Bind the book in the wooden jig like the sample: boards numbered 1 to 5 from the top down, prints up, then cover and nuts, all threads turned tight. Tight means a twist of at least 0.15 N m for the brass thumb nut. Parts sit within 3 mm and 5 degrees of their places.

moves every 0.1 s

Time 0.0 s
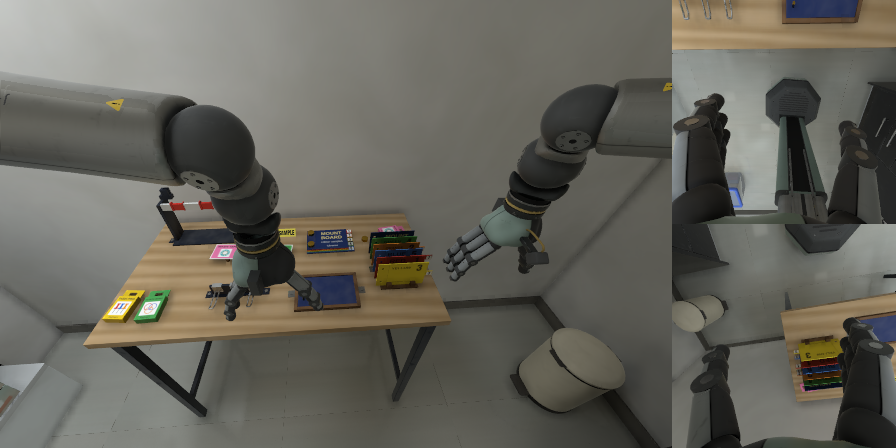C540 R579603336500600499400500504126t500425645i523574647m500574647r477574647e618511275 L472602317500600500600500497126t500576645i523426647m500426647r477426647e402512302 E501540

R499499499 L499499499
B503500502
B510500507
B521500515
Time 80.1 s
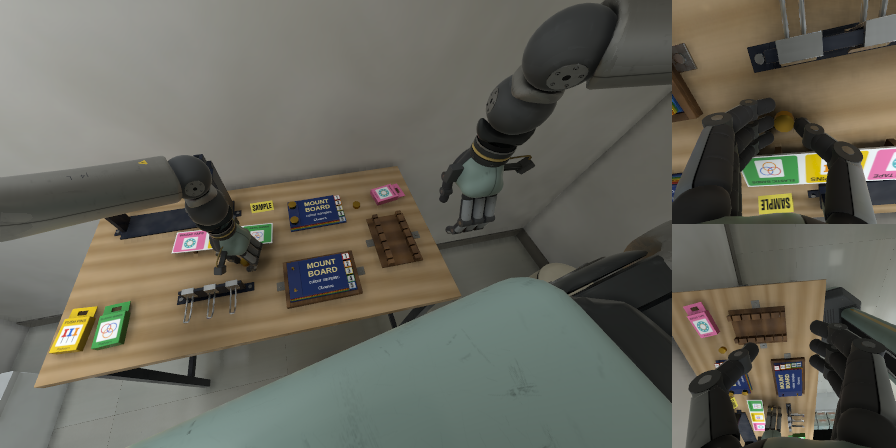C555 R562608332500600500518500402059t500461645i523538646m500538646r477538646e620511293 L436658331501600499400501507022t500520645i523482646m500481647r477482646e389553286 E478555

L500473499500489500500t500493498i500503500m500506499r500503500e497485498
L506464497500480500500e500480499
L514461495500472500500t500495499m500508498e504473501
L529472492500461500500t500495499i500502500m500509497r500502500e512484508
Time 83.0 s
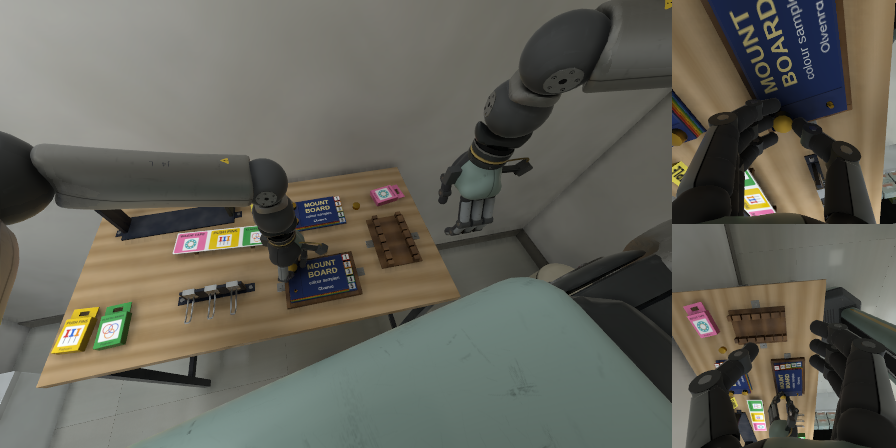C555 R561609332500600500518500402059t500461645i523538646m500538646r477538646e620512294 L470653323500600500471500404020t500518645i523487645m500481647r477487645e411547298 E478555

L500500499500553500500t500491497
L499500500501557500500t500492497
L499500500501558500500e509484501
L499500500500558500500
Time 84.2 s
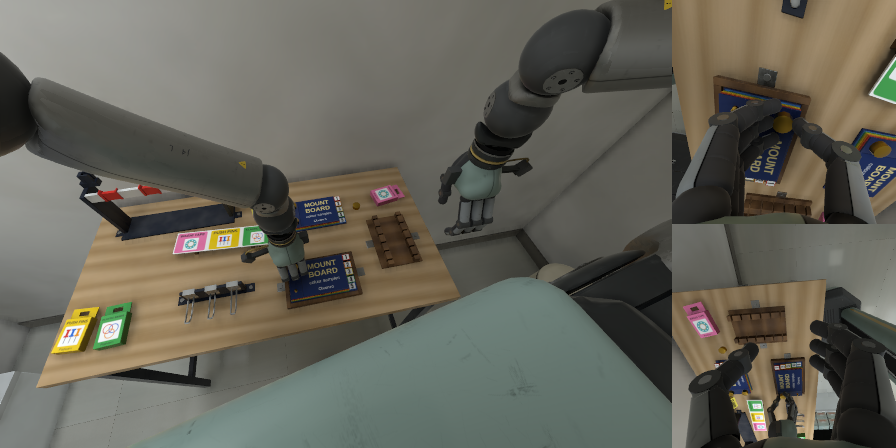C555 R561609332500600500518500402059t500461645i523538646m500538646r477538646e620512294 L470653324500600500476500597020t500518645i523488645m500481647r477488645e427525298 E478555

L501500498500558500500e499503501
L501500498500558500500e498504501
L501500498500558500500e502502501
L501500498500557500500e500500500
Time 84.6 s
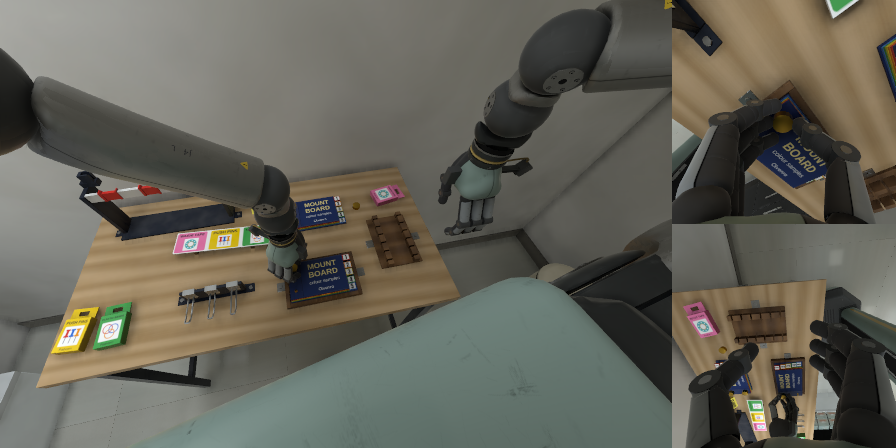C555 R561609332500600500518500402059t500461645i523538646m500538646r477538646e620511294 L471653324500600500560500580020t500518645i523488645m500481647r477488645e427525298 E478555

L500500497500558500500e499500500
L500500497500559500500e499500500
L500500497500558500500e499500500
L499500498500557500500e503499500
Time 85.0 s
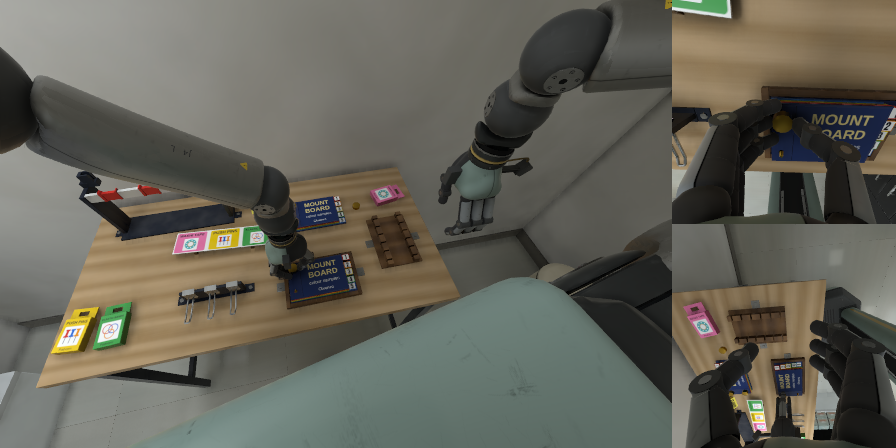C555 R561609332500600500518500402059t500461645i523538646m500538646r477538646e620511294 L470653323500600500600500504020t500518644i523488645m500480647r477488645e427525298 E478555

L499500498500556500500m500512496e500499500
L499500498500556500500
L499500498500556500500e511494500
L499499498501549500500e503498500
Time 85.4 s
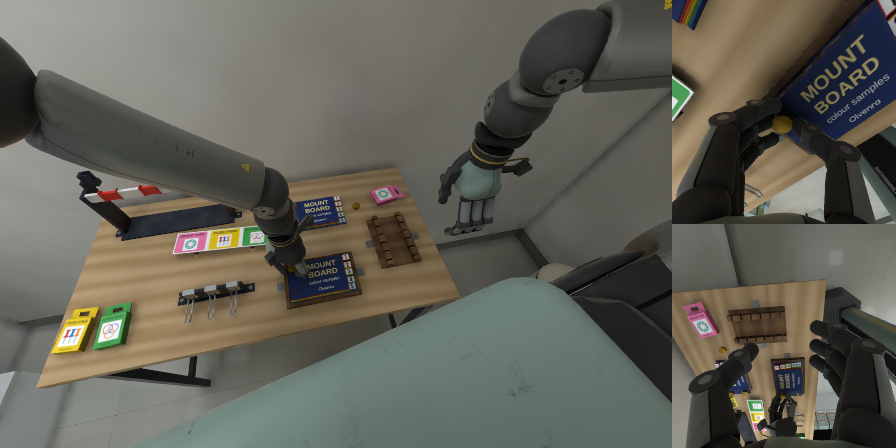C555 R561609332500600500518500402059t500461645i523538646m500538646r477538646e620511294 L470654323500600500569500428020t500518644i523488645m500481647r477488645e430523298 E478555

L498499499501539500500
L498500499500523500500
L499500499500508500500
hold
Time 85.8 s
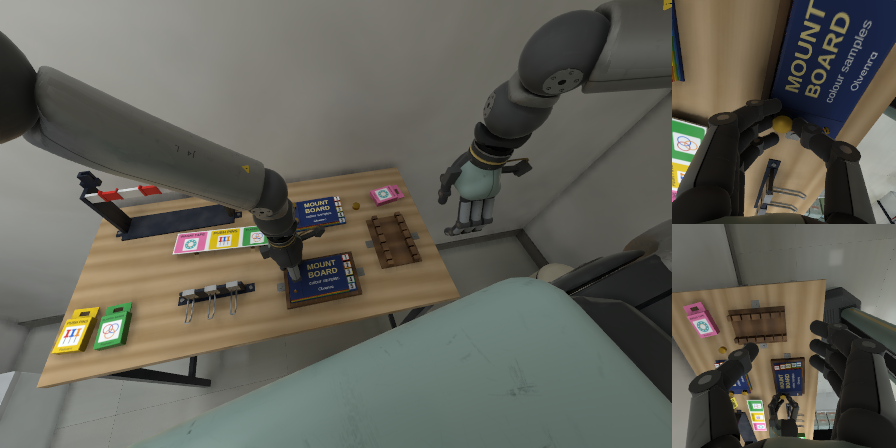C555 R561609332500600500518500402059t500461645i523538646m500538646r477538646e620512294 L470654323501600500538500407020t500518644i523488645m500481647r477488645e430522298 E478555

hold
L499499499t500496499m500507498
L499498499500498500500t500499500m500501500
L499498500500485500500t500501500i500499500m500499500r500499500
L499498501500470500500
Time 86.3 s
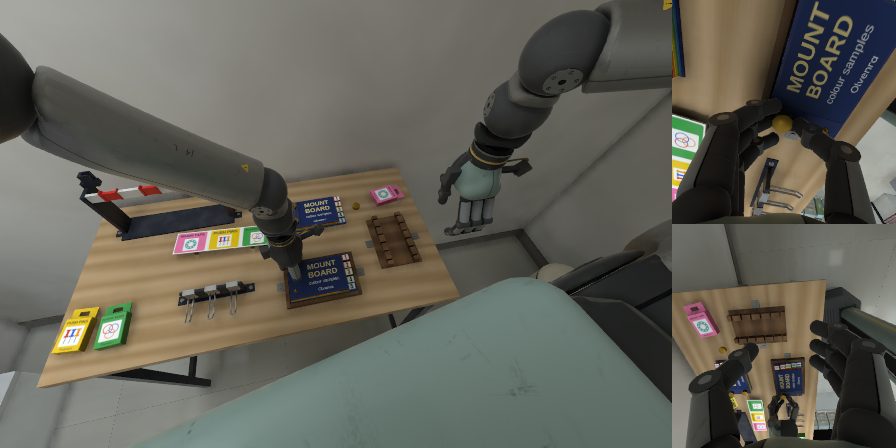C555 R561609332500600500518500402059t500461645i523538646m500538646r477538646e620512294 L470653323500600500547500412022t500519645i523488645m500479648r477488645e429523298 E478555

L499497501500456500500t500501499i500498500m500499499r500498500
L499495499500446500500i500498500r500498500
L499495498500442500500t500503499i500496500m500496500r500496500
L500495498500441500500t500503500i500495500m500497500r500495500
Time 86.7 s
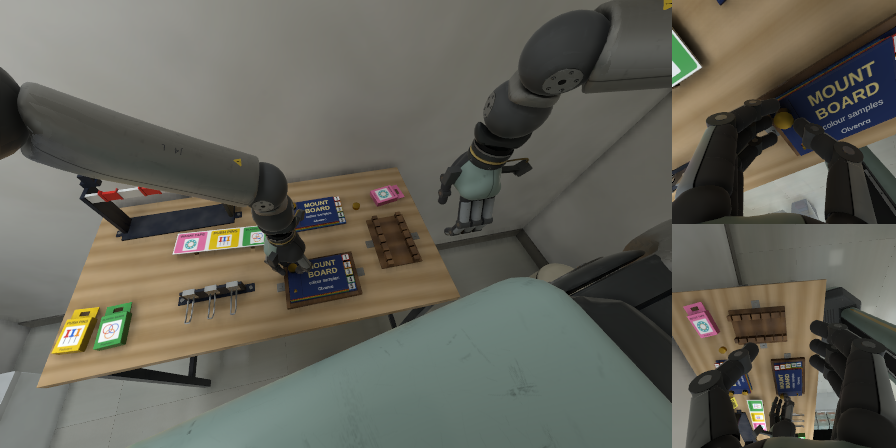C555 R561609332500600500518500402059t500461645i523538646m500538646r477538646e620512294 L470652323500600500595500469025t500521644i523486645m500478647r477486645e422528298 E478555

L500494499500441500500i500494501m500499500r500494501
L500494498500440500500t500502501i500495502r500495502
L500494498501440500500i500496502m500501500r500496502
L500495498500441500500e490511499
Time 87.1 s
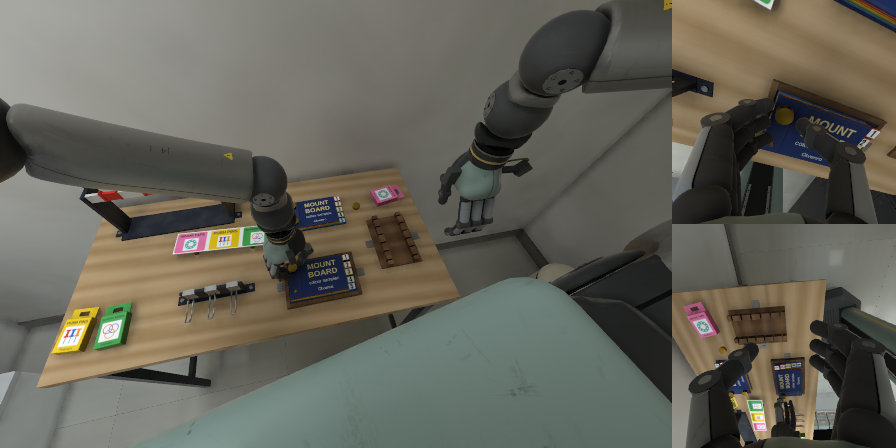C555 R561609332500600500518500402059t500461645i523538646m500538646r477538646e620512294 L470650323500600500584500555029t500523645i523479646m500477647r477479646e416535298 E478555

L500497498500442500500i500498500r500498500e493512500
L501498499500440500500
L501499499500441500500i500499500r500499500
L500500499500443500500
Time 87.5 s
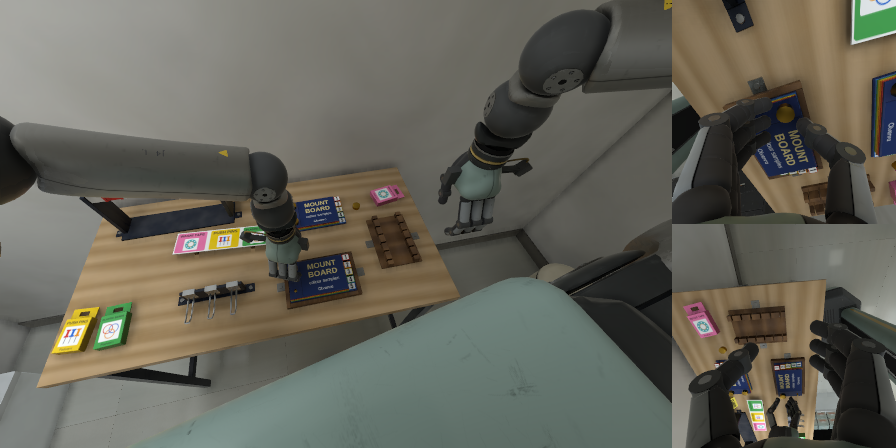C555 R561609332500600500518500402059t500461645i523538646m500538646r477538646e620512294 L470649323500600500510500600029t500524645i523478646m500477647r477478646e412541298 E478555

L500500498500451499500e495512499
L500499498500462499500
L500499498500479500500
L499499499500493500500
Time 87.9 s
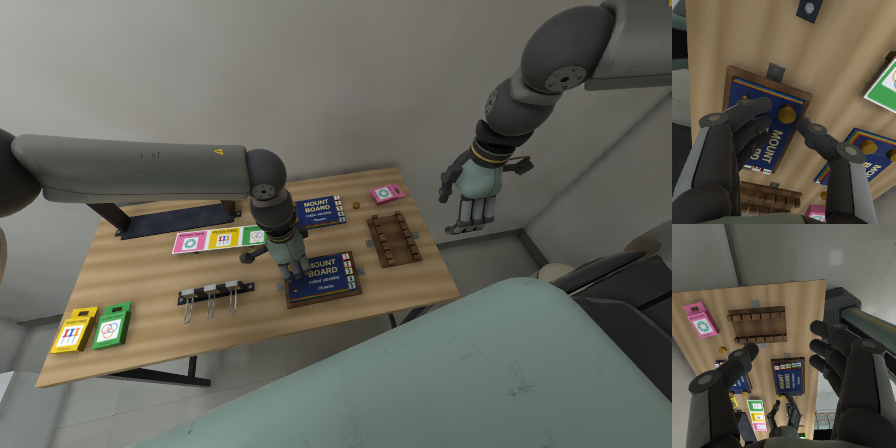C555 R561608332500600500518500402059t500461645i523538646m500538646r477538646e620511294 L470648323500600500455500589029t500524645i523477647m500477647r477478647e410544298 E478555

L500499499500499500500
hold
Lt500492500i500493500m500508500r500493500
Lt500489500m500510500
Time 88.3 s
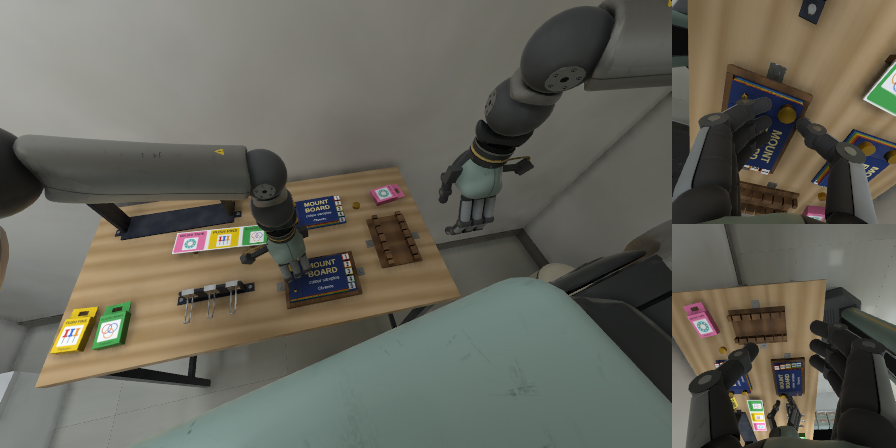C555 R561608332500600500518500402059t500461645i523538646m500538646r477538646e620511294 L470648323500600500454500589026t500523645i523476647m500479647r477476647e410544298 E478555

Lm500510500
hold
hold
hold
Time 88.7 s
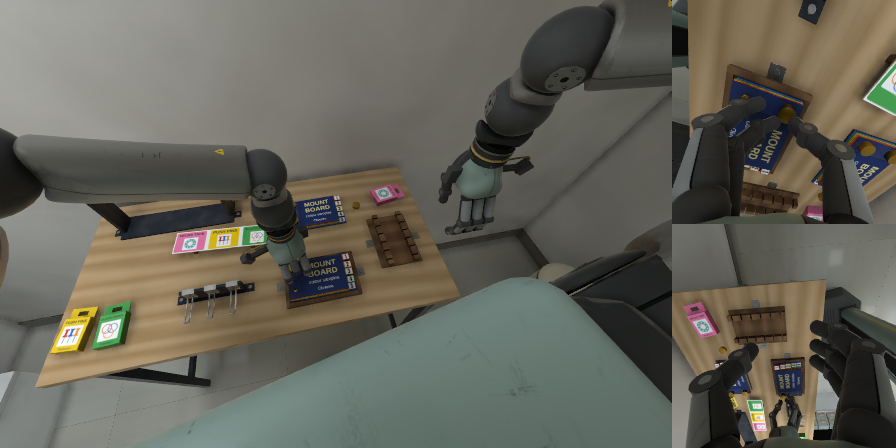C555 R561608332500600500518500402059t500461645i523538646m500538646r477538646e620511294 L470648323500600500454500589007t500513645i523471647m500489647r477471647e410544298 E478555

hold
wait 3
L497499499500486500500
L496499500500471500500
L497500499500458500500e500499500
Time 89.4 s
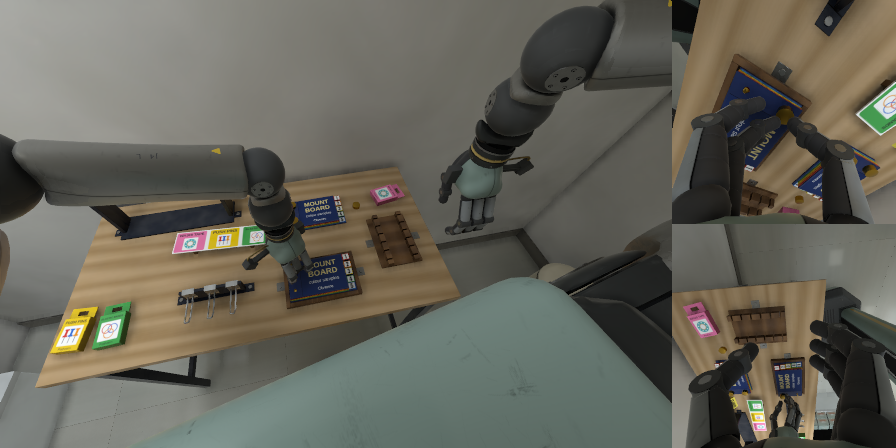C555 R561608332500600500518500402059t500461645i523538646m500538646r477538646e620511294 L470648323500600500431500572007t500513645i523471647m500489647r477471647e409546297 E478555

L499500499500450500500
L501499499500446500500e502499501
L501499498500446500500e502498501
L501499499500445500500e502502501
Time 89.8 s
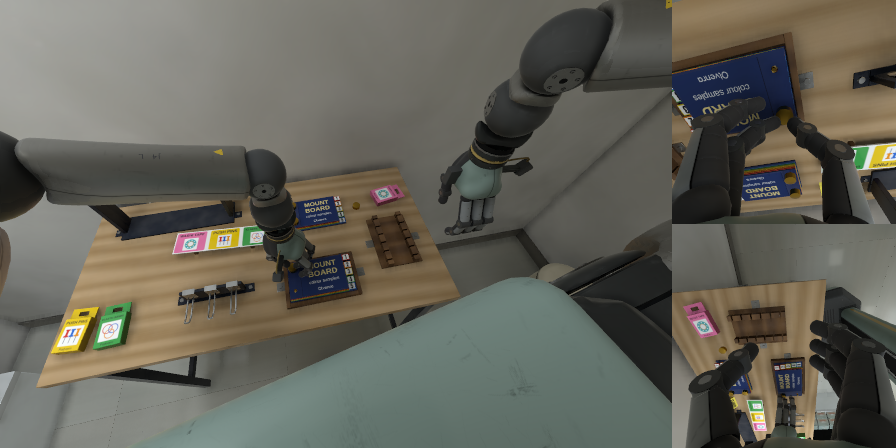C555 R561609332500600500518500402059t500461645i523538646m500538646r477538646e620511294 L470649323500600500400500499007t500513645i523471647m500489647r477471647e410546298 E478555

L501500499500445500500e502500501
L500500500500445500500
L500499500500446500500e502499501
L499499499500445500500e502497501
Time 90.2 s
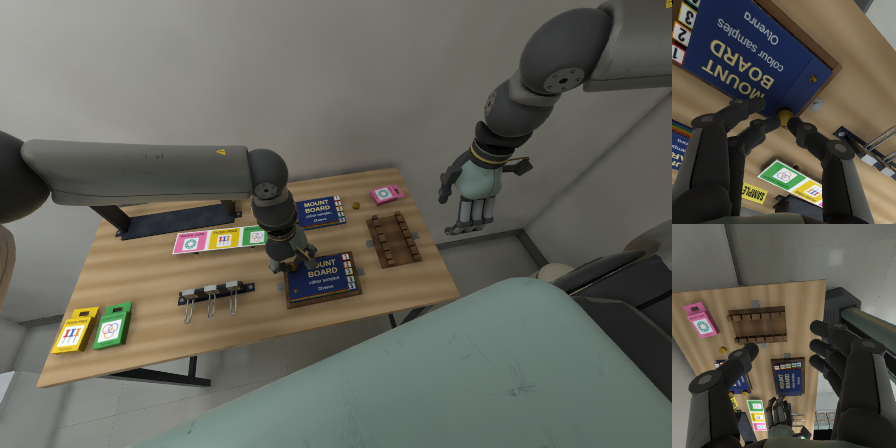C555 R561609332500600500518500402059t500461645i523538646m500538646r477538646e620512294 L470649324500600500433500426007t500513645i523471647m500489647r477471647e411547298 E478555

L500498500501447500500
L500500499500455499500
L499501499500465499500
L499507499500480500500
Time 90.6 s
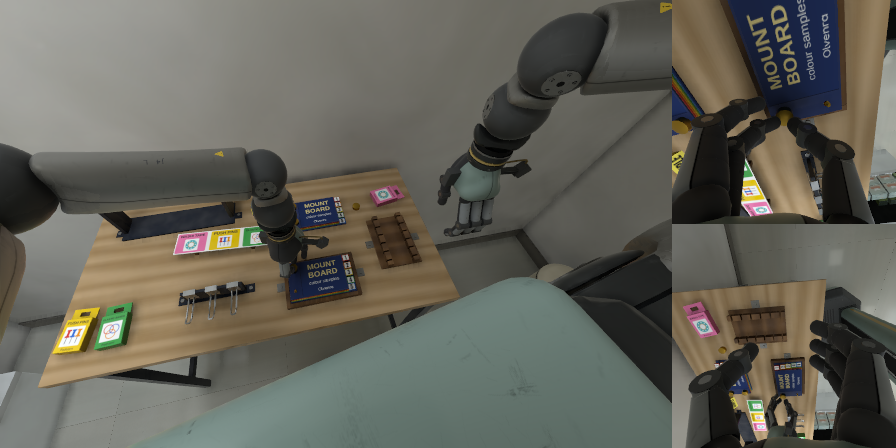C555 R561610332500600500518500402059t500461645i523538646m500538646r477538646e620512294 L470650324500600500488500401007t500513645i523471647m500489647r477471647e409551297 E478555

L500512499500496500500
L500510499500514500500e504500503
L500508497500529500500e504496502
L500507496500543501500e505493503
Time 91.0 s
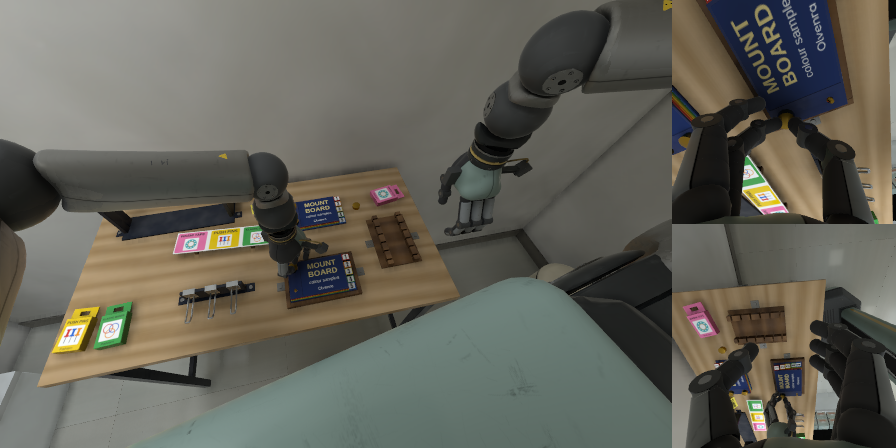C555 R561609332500600500518500402059t500461645i523538646m500538646r477538646e620512295 L470651325500600501462501407006t500514645i523471647m500490645r477471647e410550298 E478555

L499508496500554501500t500498500e506491502
L498508496499558500500t500497499e508488502
L497507496499559500500t500496499e505495501
L497508497499559501500t500495499e506494502
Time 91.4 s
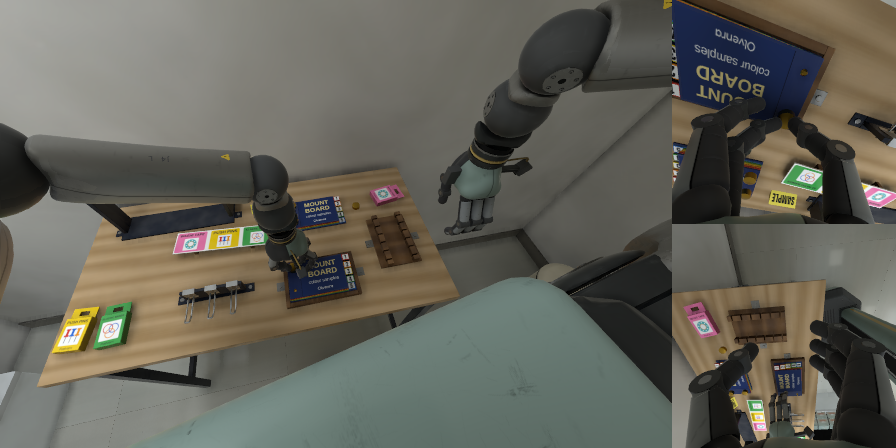C555 R561609332500600500518500402059t500461645i523538646m500538646r477538646e619511295 L470651324500600501405500468006t500514645i523471647m500490645r477471647e412544299 E478555

L497508497500559501500
L497508498500559501500
L496508499499558501500
L496508499499558501500e512488502
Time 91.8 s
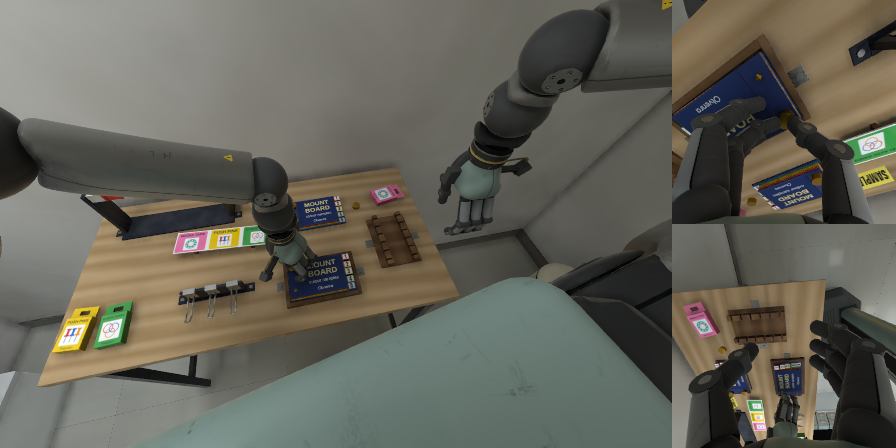C555 R561609332500600500518500402059t500461645i523538646m500538646r477538646e620511295 L470651324500600500414500551006t500513645i523471647m500489645r477471647e415539299 E478555

L497508500500558501500e514486502
L497508500500559501500e515488502
L497508500500559501500e513488501
L497508500500558500500t500501500e515489501
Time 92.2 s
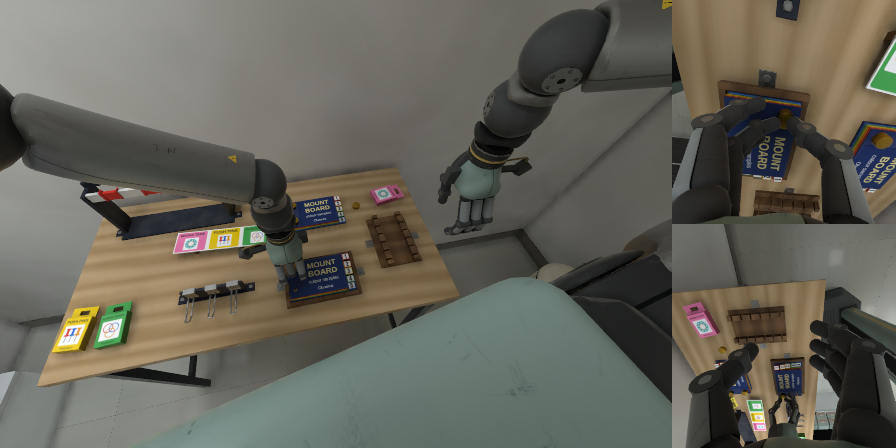C555 R561609332500600500518500402059t500461645i523538646m500538646r477538646e620511295 L469651324500600500473500596006t500512645i523471647m500489645r477471647e419531299 E478555

L498508500500559501500t500502500e518490502
L498508501500558501500t500503500e519490502
L498508501500558500500e511498502
L499508501501559500500e504505502
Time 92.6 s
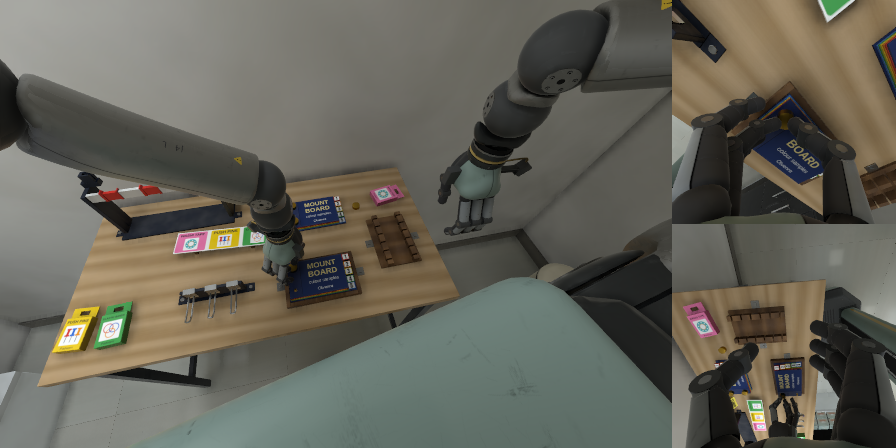C555 R561609332500600500518500402059t500461645i523538646m500538646r477538646e619511295 L469651324500600499564501577007t500514644i523471647m500490644r477471647e425525299 E478555

L499508501501559500500e503505502
L500508501501559500500e501508503
L501508501500559500500e503506503
L501508500500558500500e502508503
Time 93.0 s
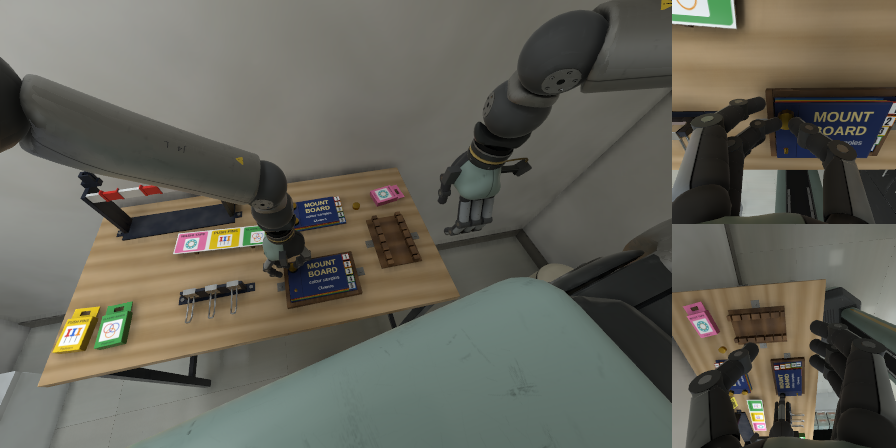C555 R561609332500600500518500402059t500461645i523538646m500538646r477538646e620512295 L469652325499600500600501500007t500514645i523471647m500490644r477471647e425525299 E478555

L502508500500558500500e500507502
L502508499500558500500t500497501e501507502
L502508498500557500500t500496501e507501502
L501508498500550500500t500495501
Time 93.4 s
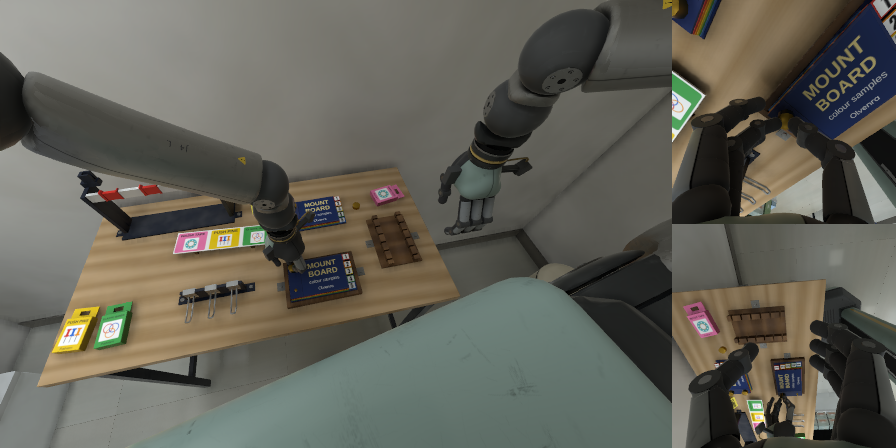C555 R561609332500600500518500402059t500461645i523538646m500538646r477538646e620512295 L470652325500600501567501426006t500513645i523471647m500490645r477471647e426525299 E478555

L500508498499539500500t500494500
L499508498499522500500
L499509498
hold
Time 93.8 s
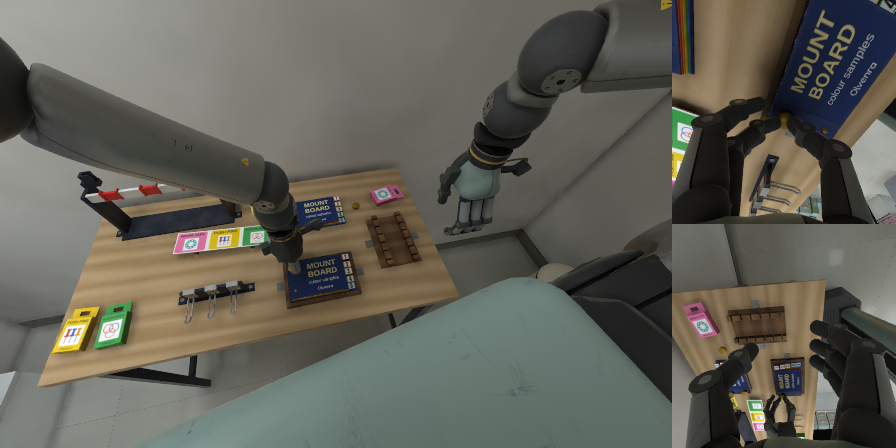C555 R561609332500600500518500402059t500461645i523538646m500538646r477538646e619512295 L470651325500600500545500411006t500512646i523471647m500489645r477471647e429522299 E478555

hold
L498501500
L498493500500498500500
L498493500501483500500t500501498
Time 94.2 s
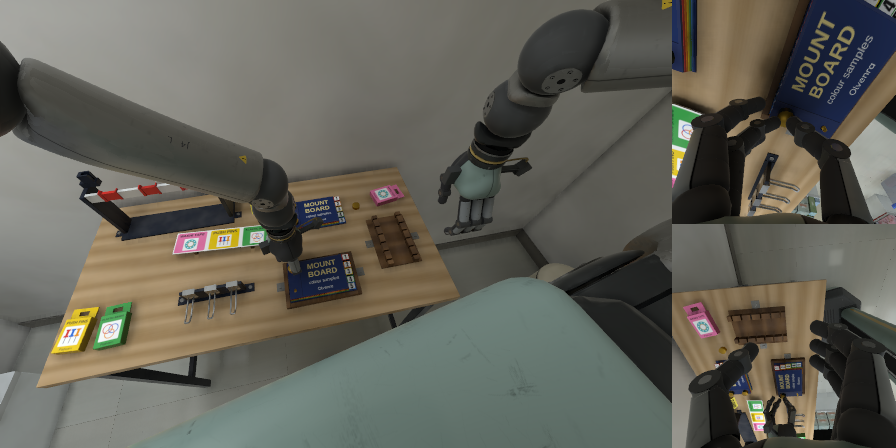C555 R561609332500600500518500402059t500461645i523538646m500538646r477538646e619511294 L470650325500600500549500413004t500510646i523471647m500488647r477471647e429521297 E478555

L499495499501466499500t500502497
L499498497500452499500t500503499
L498499498500444500500
L498500499500441500500t500501501e488516502
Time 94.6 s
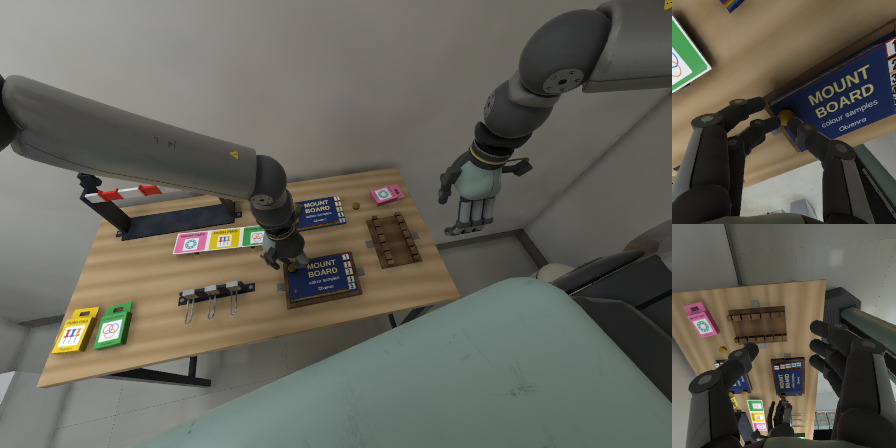C555 R561609332500600500518500402059t500461645i523538646m500538646r477538646e620511294 L470649325500600500595500470007t500513644i523471647m500489647r477471647e422526298 E478555

L499500499500441500500
L499499498500441500500
L499499498501441500500
L499500498501441500500
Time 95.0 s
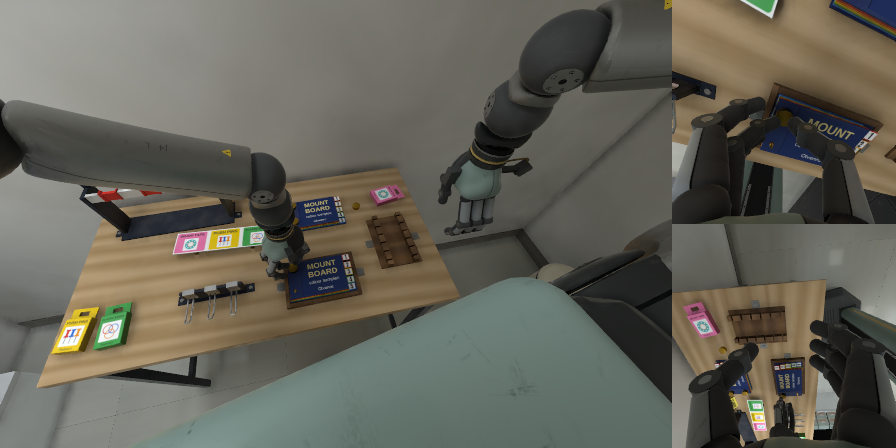C555 R561609332500600500518500402059t500461645i523538646m500538646r477538646e620512294 L469649324500600500584500555007t500513645i523471647m500489647r477471647e416533298 E478555

L499500497500441500500e491515500
L499500497500440500500
L500499498500441500500
L501499498500441499500
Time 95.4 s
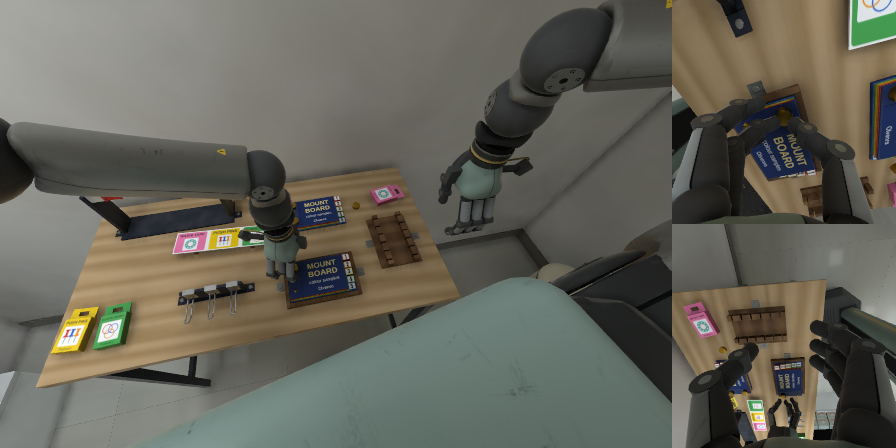C555 R561609332500600500518500402059t500461645i523538646m500538646r477538646e620511294 L469649324500600500509500600007t500513645i523471647m500489647r477471647e412540298 E478555

L501500498501441499500e493515499
L500500498500441500500
L501499498500440500500
L501499498500440500500
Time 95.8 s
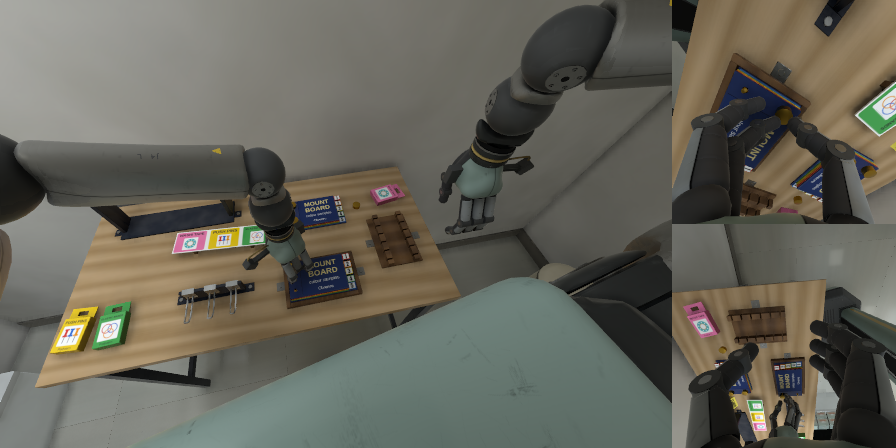C555 R561608332500600500518500402059t500461645i523538646m500538646r477538646e620511294 L470648323500600500427500569007t500513645i523471647m500489647r477471647e409546297 E478555

L501500498500441500500e500505501
L500500499500441500500e503500501
L501499500500441500500e502497502
L501500499500441499500e501500500
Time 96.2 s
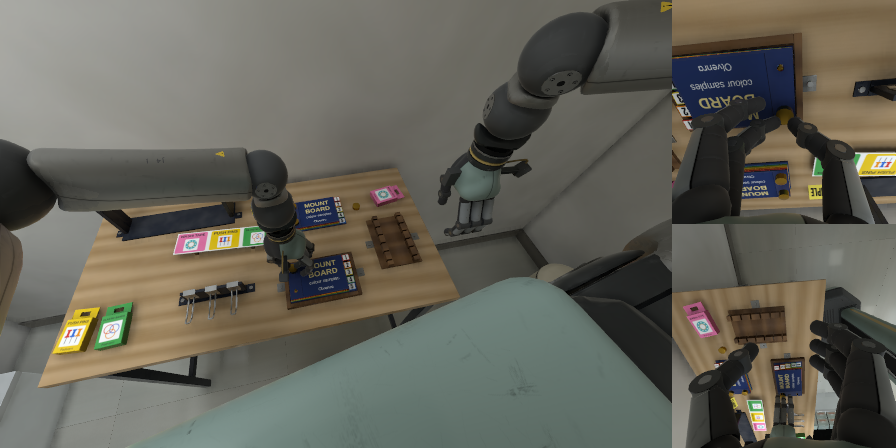C555 R561610332500600500518500402059t500461645i523538646m500538646r477538646e620512294 L470650324500600500401500486007t500513645i523471647m500489647r477471647e410550298 E478555

L500499499500441500500e503494501
L500500499500441500500e502498501
L501498500500442500500e498514500
L500500499500448500500
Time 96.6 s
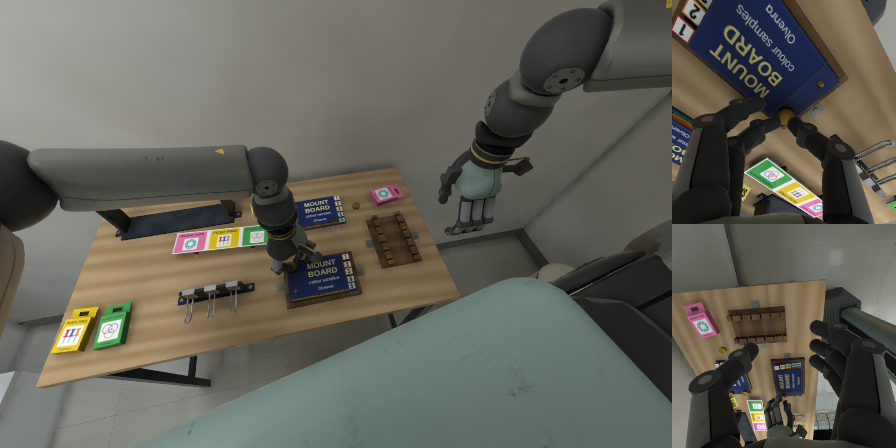C555 R561608332500600500518500402059t500461645i523538646m500538646r477538646e620511294 L470649324500600500447499415007t500513645i523471647m500489647r477471647e410550298 E478555

L499501499500458500500
L499506500501475500500
L499512499501494500500
L500510498500513500500
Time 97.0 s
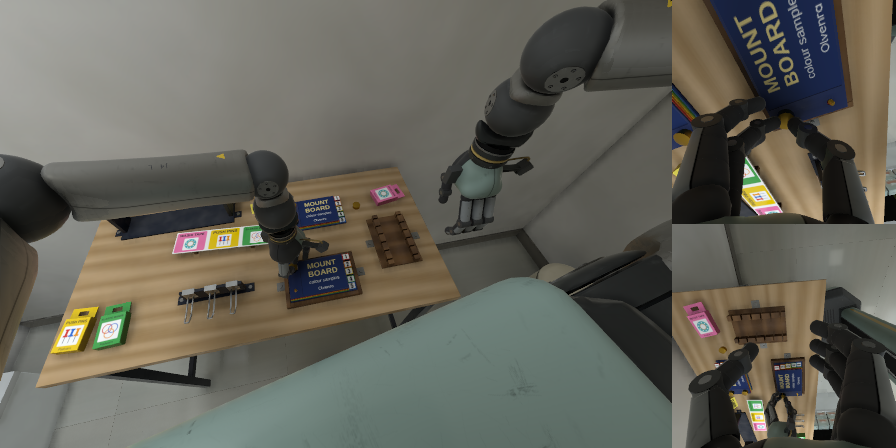C555 R561608332500600500518500402059t500461645i523538646m500538646r477538646e620511294 L470651324500600500472500404007t500513645i523471647m500489647r477471647e409555298 E478555

L500506498500529500500e503496501
L499506497500544500500t500499500e504489502
L499506497500554500500t500499501
L498506497500558500500
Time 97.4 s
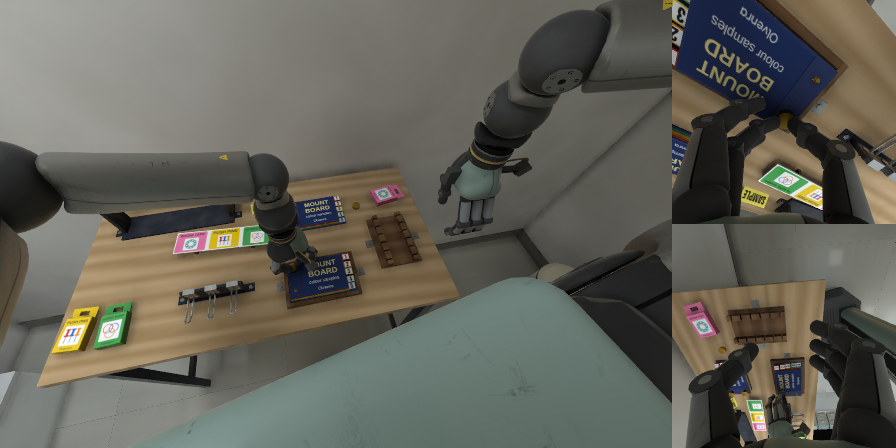C555 R561609332500600500518500402059t500461645i523538646m500538646r477538646e620512295 L470652324500600500418500443007t500513645i523471647m500488646r477471647e410551298 E478555

L498506498500559500500
L498507498500558500500e507487502
L497507499500558501500
L497507499500558501500
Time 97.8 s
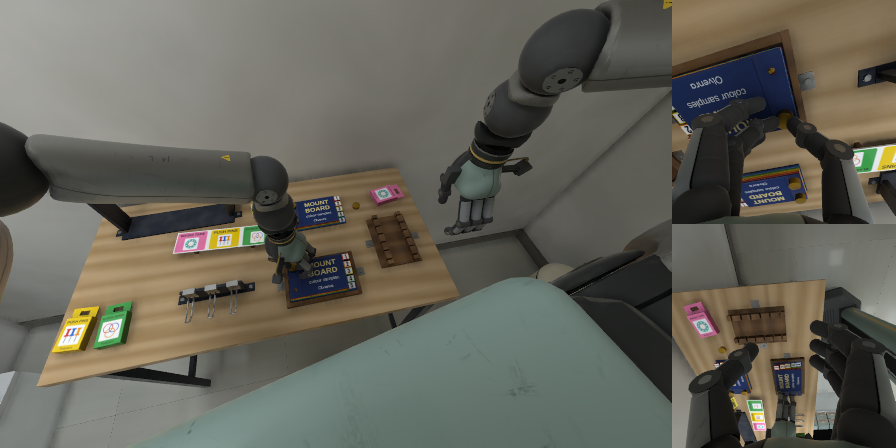C555 R561609332500600500518500402059t500461645i523538646m500538646r477538646e620511295 L470652324500600501401500514007t500512645i523471647m500487647r477471647e412544299 E478555

L497507499500559500500t500501500
L497507500500559500500t500502500e510488502
L497507500500558501500t500503500m500501500e512485502
L497507500500558501500t500503501e514486502
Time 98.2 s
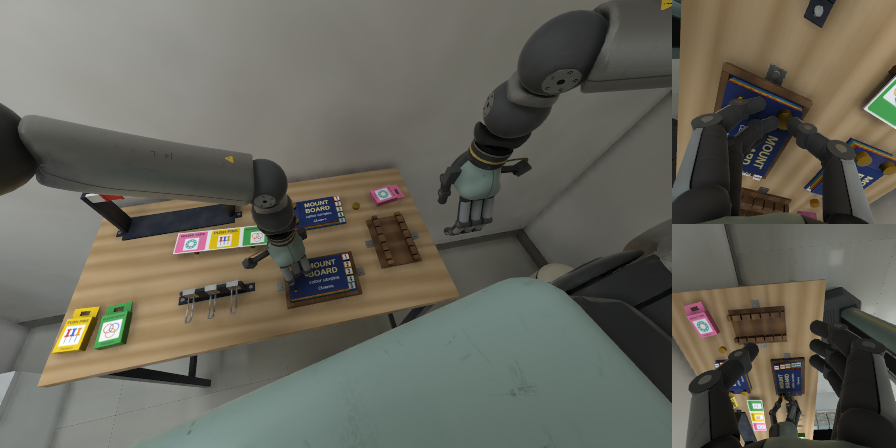C555 R561609332500600500518500402059t500461645i523538646m500538646r477538646e620511295 L470652324500600500457500590008t500512644i523471647m500487646r477471647e415537299 E478555

L497506501500558501500t500504502
L497506501500558501500t500504503
L497506501500558500500
L498506501500559500500e516487501
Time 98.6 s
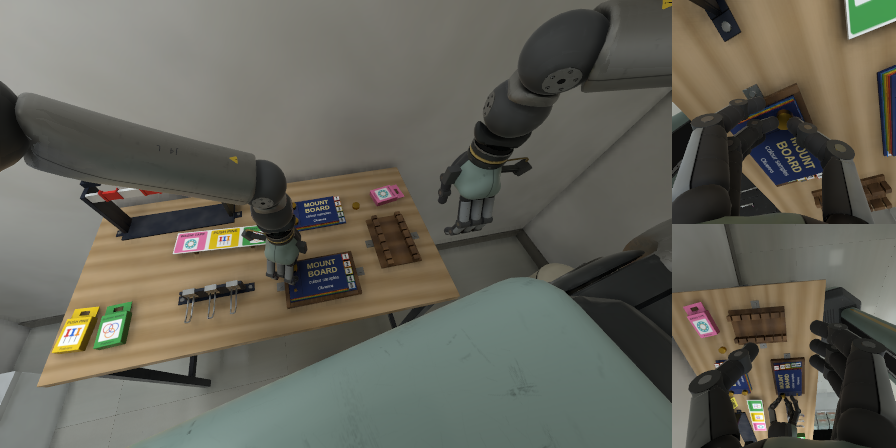C555 R561609332500600500518500402059t500461645i523538646m500538646r477538646e619511295 L469652324500600500541500591009t500513645i523471647m500486646r477471647e420531299 E478555

L498507501500558501500t500501500e520486501
L498507501500559501500e511494501
L498507501500559500500m500501500e505503502
L498506501500558500500e502504502
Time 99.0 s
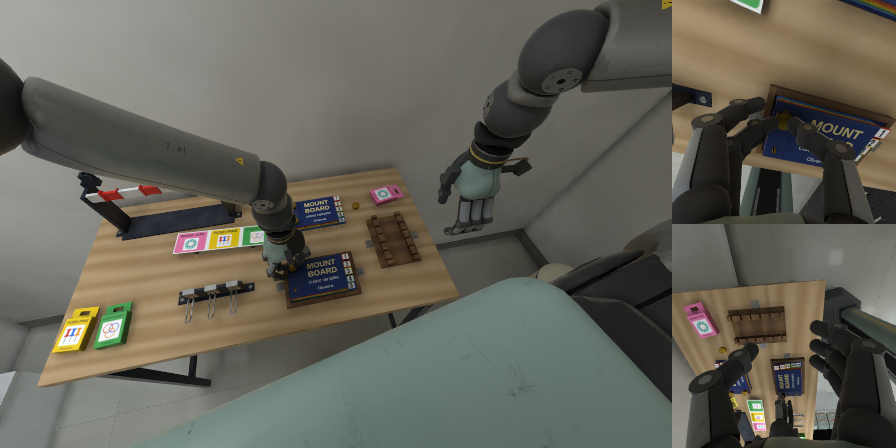C555 R561609332500600500518500402059t500461645i523538646m500538646r477538646e619511295 L469652325500600499596500528009t500513644i523471647m500487645r477471647e425526299 E478555

L499506501501558500500t500501501e503504502
L499506500501559500500t500500502e501506502
L500506500500558500500e500508502
L500506500500558501500e504505502
